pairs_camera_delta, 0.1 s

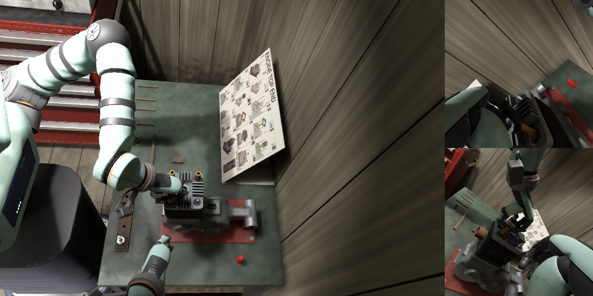R -132 239 679, -6 33 94, 37 -87 33, 14, tips 14 20 91, 14 58 92, 6 36 62. L -129 126 790, -9 50 86, -97 14 -18, 3, tips 15 -27 90, 15 -48 91, 6 -37 55. Base. Camera 1797, 13 -51 -85

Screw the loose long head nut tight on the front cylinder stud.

R: position x=+0 y=+0 z=+0 rotation rx=-0.1 ry=+0.0 rz=+0.0 grip=-1 thumb thumb_x=+0 thumb_y=+0 thumb_z=+0 index index_x=+0 index_y=+0 index_z=+0 middle middle_x=+0 middle_y=+0 middle_z=+0 | L: position x=+1 y=+1 z=+0 rotation rx=-4.3 ry=+15.2 rz=+24.9 grip=-3 thumb thumb_x=+0 thumb_y=-6 thumb_z=-2 index index_x=+1 index_y=+8 index_z=-4 middle middle_x=+0 middle_y=+0 middle_z=-2
